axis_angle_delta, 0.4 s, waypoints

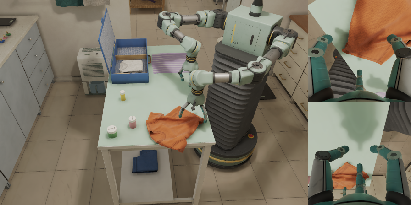R 435 -148 948, 0 0 -100, -26 97 0, 59, tips 0 -38 147, 33 19 147, -33 19 147. L 620 24 914, 0 0 -100, 81 -58 0, 140, tips 0 78 146, 67 -39 146, -68 -39 147. Base. Camera 1492 515 1855, -56 -50 -66, -67 75 -1

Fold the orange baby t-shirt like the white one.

right position: 0.0 0.0 0.0; thumb: 0.0 0.0 0.0; index: 0.0 0.0 0.0; middle: 0.0 0.0 0.1
left position: 0.1 -0.1 -1.1; index: 0.0 0.0 0.0; middle: 0.0 0.0 0.0
base: 0.0 0.0 0.0
